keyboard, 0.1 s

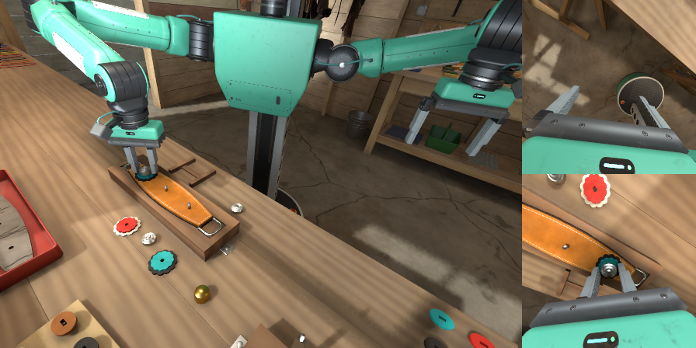R -259 366 480, 0 100 0, -100 0 -1, 35. L 397 214 434, 0 100 0, -96 0 27, 110. Base. Camera 430, 5 60 80, 100 -8 0

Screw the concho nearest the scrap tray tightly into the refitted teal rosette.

R> q12
